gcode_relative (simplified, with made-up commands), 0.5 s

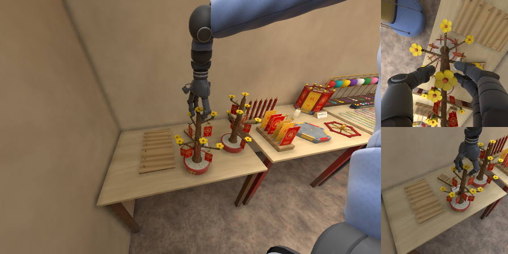R 655 -175 397, 0 -1 -100, 95 30 0, 41, tips 0 -32 177, 15 31 178, -15 31 178. Base. Head -12 37. Camera 140 -23 727, 78 -17 -60, -21 -98 0

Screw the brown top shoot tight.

G91 G1 X0.2 Y0.0 Z-1.7 A0.0 B0.0 C0.0 S20.0
M100 (thumb) 0.0 8.1 -0.1
M100 (index) 0.0 -9.1 0.0
M100 (middle) 0.0 -9.2 0.0
